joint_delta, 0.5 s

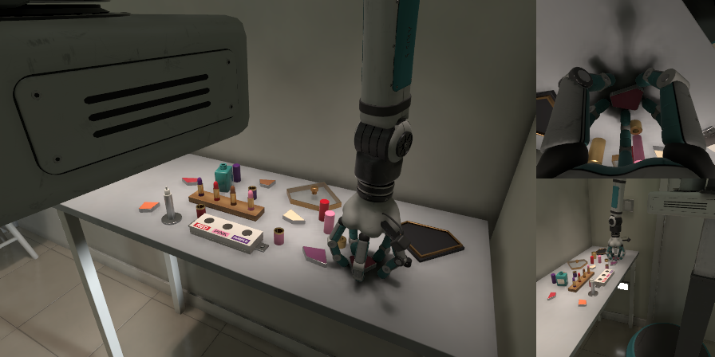R joints 12 66 105 -1 8 -96, 487 -89 14, 0 0 -100, 7 100 0, 57, tips 0 -38 146, 35 -11 146, 21 29 146, -21 29 146, -34 -11 146. Torso joints 887. Base. Camera -13 -269 454, 68 57 -46, 63 -77 -1

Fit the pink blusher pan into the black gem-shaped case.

R501496505498500506498t500504500i497501500m499498500r502498500l502500500 B500500500
